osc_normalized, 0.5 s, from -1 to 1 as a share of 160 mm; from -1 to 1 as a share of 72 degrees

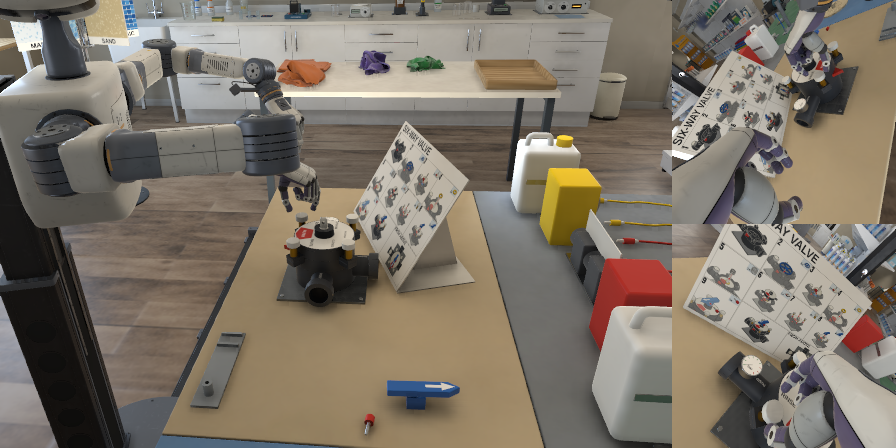R 486 23 978, 0 0 -100, 99 -14 0, 26, tips 15 19 125, 15 75 125, 6 44 74, -10 40 66, -22 40 59. L 481 292 1023, 0 0 -100, -57 82 0, 35, tips 15 -22 124, 23 -71 125, 7 -72 125, -10 -40 66, -21 -40 59. Base. Camera 358 -1137 1552, 16 87 -47, 98 -19 -2

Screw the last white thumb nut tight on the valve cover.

[-0.005, -0.005, -0.121, 0.003, 0.002, 0.198, 0.55, 0.000, -0.002, 0.001, 0.001, 0.006, 0.000, 0.000, 0.000, 0.000, -0.003, 0.000, 0.007, 0.000, 0.000, 0.000, 0.000, 0.000, 0.000, 0.000, 0.000, 0.000, 0.28, 0.000, 0.000, 0.000, 0.000, 0.000, 0.000, 0.000, 0.000, 0.000, 0.000, 0.000, 0.000, 0.000, 0.000, 0.000, 0.000, 0.000, 0.000]
